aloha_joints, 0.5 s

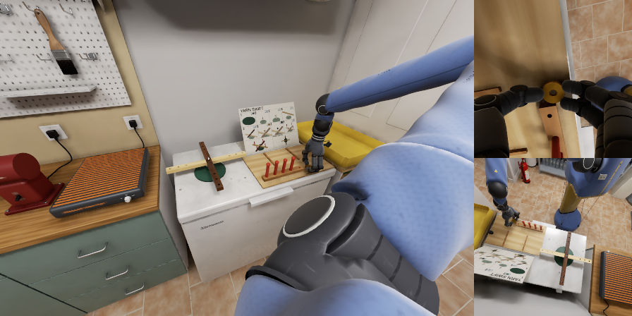R joints 33 125 -66 112 -54 17 -48, 269 -861 30, 0 0 -100, -74 68 0, 26, tips 0 -26 158, 15 23 160, -15 23 160. Torso joints 606. Base. Head -49 35. Camera 109 -76 589, 54 -61 -58, -75 -66 0
[0.572, 2.177, -1.147, 1.950, -0.951, 0.294, -0.837, 0.17, 0.000, -0.026, 0.158, 0.015, 0.023, 0.160, -0.015, 0.023, 0.160, 0.606, 0.000, 0.000, 0.000, -0.848, 0.612]

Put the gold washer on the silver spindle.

[0.569, 2.189, -1.132, 1.950, -0.961, 0.309, -0.839, 0.07, 0.000, -0.014, 0.152, 0.015, 0.012, 0.155, -0.015, 0.012, 0.155, 0.606, 0.000, 0.000, 0.000, -0.847, 0.612]
